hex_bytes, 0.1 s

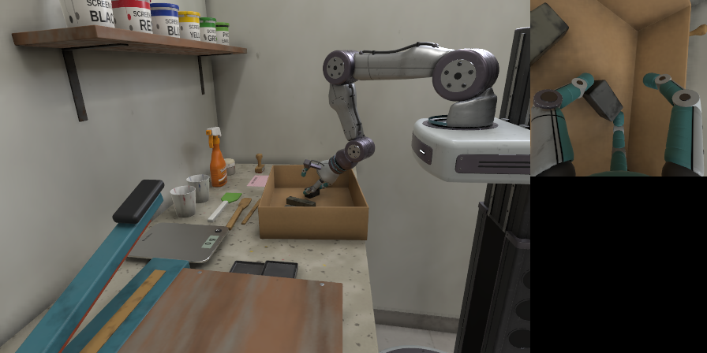R 130 376 1003, -55 63 55, 42 -36 83, 63, tips 0 -38 123, 33 19 123, -34 19 123. Camera 1270, -2 32 95, 100 5 0

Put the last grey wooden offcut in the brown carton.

83E81C7B780080080078C800800800800800800800800800
